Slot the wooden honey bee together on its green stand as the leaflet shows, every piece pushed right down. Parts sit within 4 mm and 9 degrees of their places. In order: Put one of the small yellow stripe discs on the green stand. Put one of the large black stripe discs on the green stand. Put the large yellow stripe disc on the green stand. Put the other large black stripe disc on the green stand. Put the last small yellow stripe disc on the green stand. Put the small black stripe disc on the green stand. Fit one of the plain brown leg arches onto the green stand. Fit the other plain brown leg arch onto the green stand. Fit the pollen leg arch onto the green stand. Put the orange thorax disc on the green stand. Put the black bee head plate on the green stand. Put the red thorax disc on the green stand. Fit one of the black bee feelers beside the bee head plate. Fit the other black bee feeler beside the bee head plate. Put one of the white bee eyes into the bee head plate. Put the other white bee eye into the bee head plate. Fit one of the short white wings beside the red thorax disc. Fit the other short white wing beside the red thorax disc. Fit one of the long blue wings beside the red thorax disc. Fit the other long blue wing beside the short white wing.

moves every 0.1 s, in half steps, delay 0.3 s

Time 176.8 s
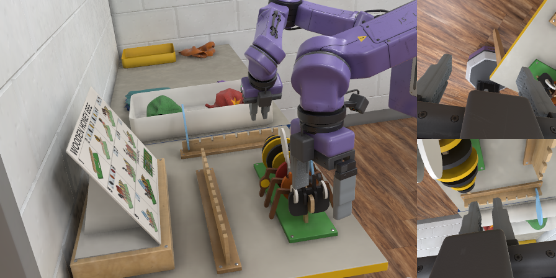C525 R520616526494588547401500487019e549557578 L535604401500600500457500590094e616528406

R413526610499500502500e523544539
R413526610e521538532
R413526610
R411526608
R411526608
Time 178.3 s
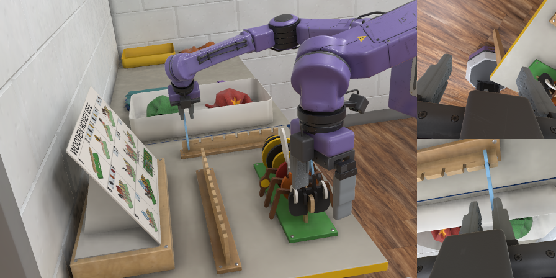C525 R468639588495589545401501488019e551575585 L535604401500600500457500590094e616528406

R498534499
R500520500
R500510500
R500506500
hold
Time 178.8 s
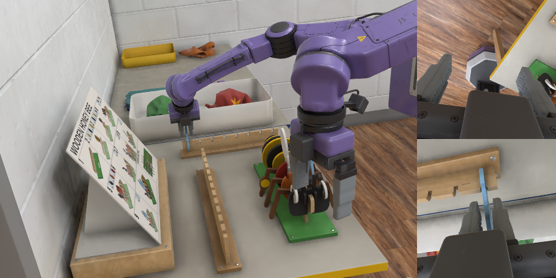C525 R467653590494589546401500488019e549580581 L535604401500600500457500590094e616528406

hold
hold
R500500500500500500480
hold
hold
hold
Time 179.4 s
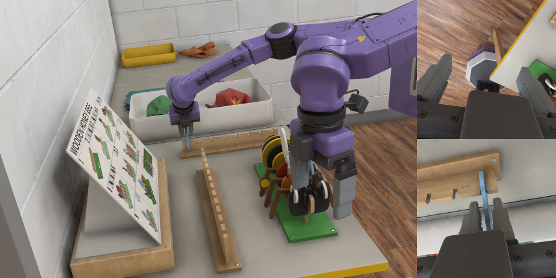C525 R467654590494589546401500487019e548581581 L535604401500600500457500590094e616528406

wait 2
R500466500
R501430498
R506394489e517466526
R517382475e519468531
R535396446
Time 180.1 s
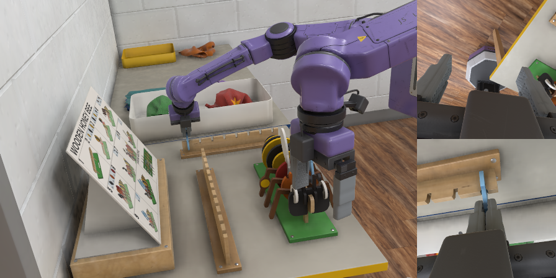C525 R467653590494589546401500487005e548580581 L535604401500600500457500590094e616528406

R553422420
R568454398
R577476387
R579488381502502497500
R580494380e497496495
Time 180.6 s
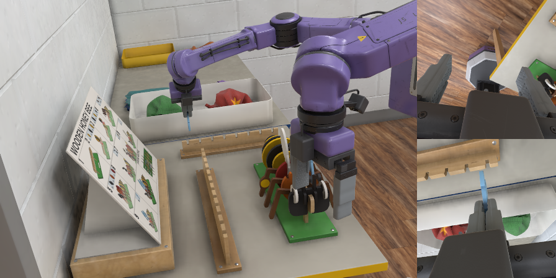C525 R471632582493589546401499487005e553574587 L535604401500600500457500590094e616528406

R580496380e490496487
R580498380503500500500e483488476
R580496380e478480467
R580496380e472480458
R580496380
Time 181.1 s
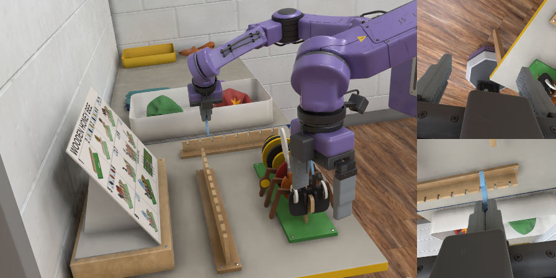C525 R487629559494588547401499488005e553571588 L535604401500600500457500590094e616528406

R582496381
R582496381501500498500
R580496380e465470421
R580496380e467470413
R580496380501502498500e471468405
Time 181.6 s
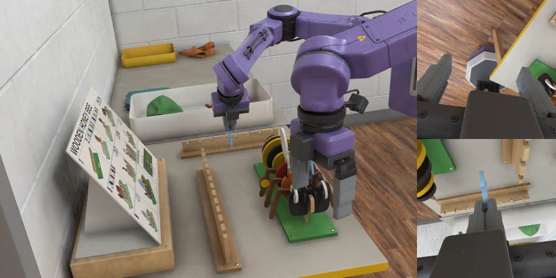C525 R504628534493588548401499487005e548567580 L535604401500600500457500590094e616528406

R580496380e474472400
R579494381501500498500e479472394
R573496392501500498500e487476398
R565496406e492482407
R549498429
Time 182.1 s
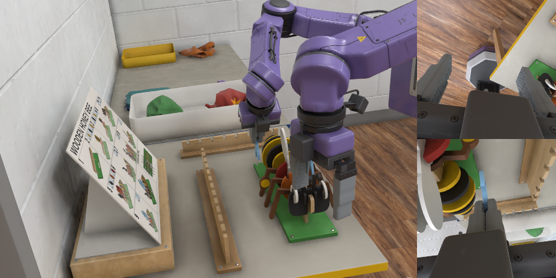C525 R521627509493587549401499487005e542560562 L535604401500600500457500590094e616528406

R535498449500500500500
R522500469
R512500482
hold
hold
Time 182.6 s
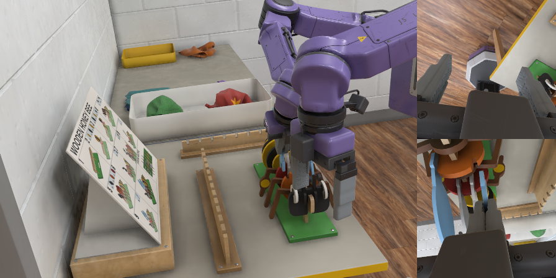C525 R533626491494586550401500487005e541556545 L535604401500600500457500590094e616528406

hold
hold
R500506500
R501514498
R501526498499500502500
R500534500
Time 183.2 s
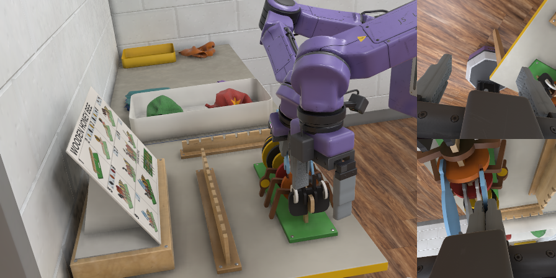C525 R535626489493586550401500487005e541555542 L535604401500600500457500590094e616528406

R500536500
R502534501
R502532501e494526498
R502532501e494528501
R500530500
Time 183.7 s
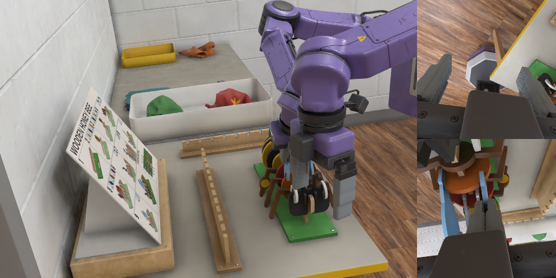C525 R535632489493587549401499487005e540558542 L535604401500600500457500590094e616528406

R500528500
hold
hold
hold
hold
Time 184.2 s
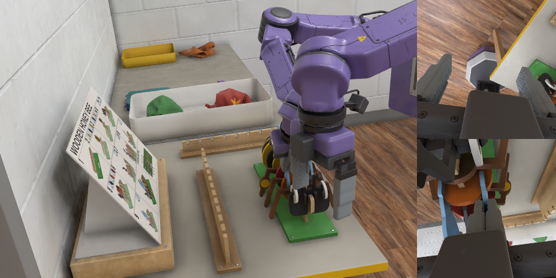C525 R535637489493587550401499487006e539563541 L535604401500600500457500590094e616528406

R500504503
R502496501
R502494501
hold
hold
R500496500500500500510
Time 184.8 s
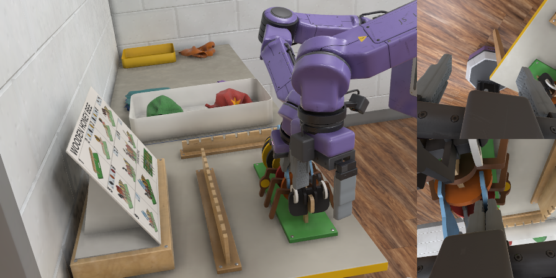C525 R535637489492587549401499487005e539562541 L535604401500600500457500590094e616528406

R500498500500500500507
hold
hold
hold
hold
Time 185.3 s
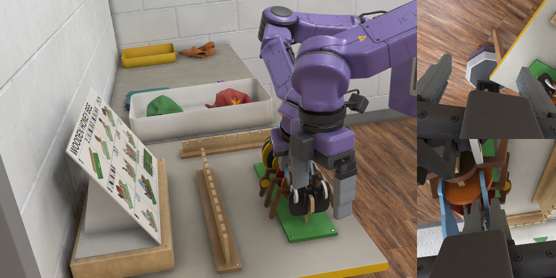C525 R535636489493587549401499487013e539562541 L535604401500600500457500590094e616528406

R500464500
R499430502e511454506
R490394503497500500500e516438518
R478382508496500499500e519438531
R448390517484500498500e515462558
R419410528472500496540e510490577
R401438534465502495540e505516583
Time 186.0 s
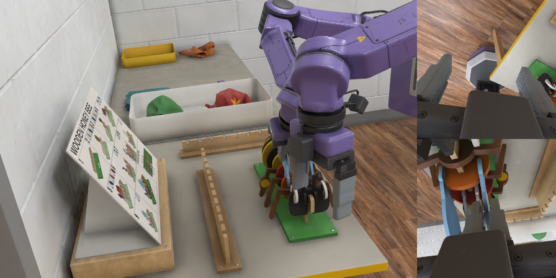C525 R534627489493587549401499487012e541556543 L535604401500600500457500590094e616528406

R400460536465502495540e503532577
R419476528472500496540
R443486521481500498527
R468492511
R486496504
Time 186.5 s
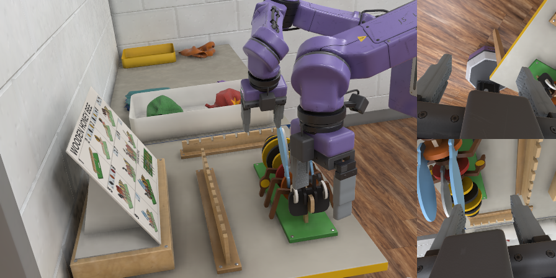C525 R519609494496595532401500488067e543554557 L535604401500600500457500590094e616528406

R494498501499500502500
hold
R500500500
hold
hold
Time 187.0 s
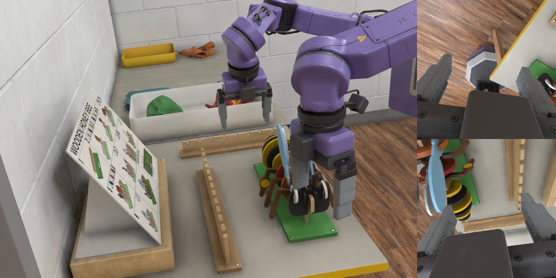C525 R511607496497597524401500488094e543557561 L535604401500600500457500590094e616528406

hold
hold
hold
hold
hold
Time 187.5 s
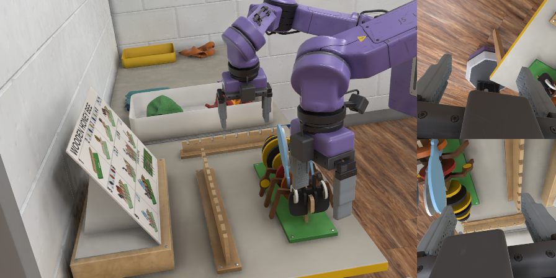C525 R511607496497597524401500488094e543557562 L535604401500600500457500590094e616528406

hold
hold
hold
hold
hold
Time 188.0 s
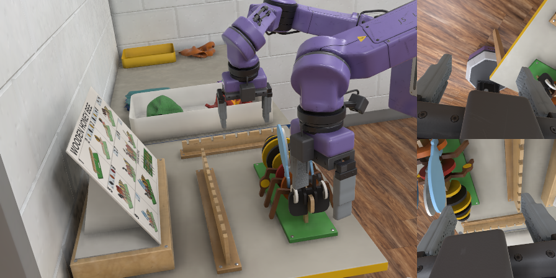C525 R511607496497597524401500488094e543557562 L535604401500600500457500590094e616528406

done
